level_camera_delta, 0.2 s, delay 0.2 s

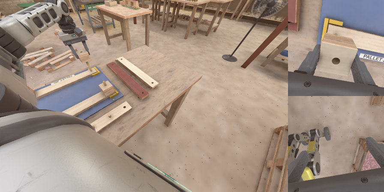R 445 123 -65, 0 100 0, 88 0 -48, 110. L -364 294 546, 0 100 0, -76 0 -65, 54. Base. Head 29 52. Camera 435, 0 78 62, 100 0 0

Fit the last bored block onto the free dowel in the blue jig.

R500500500 L500513500500500500489 B500500500
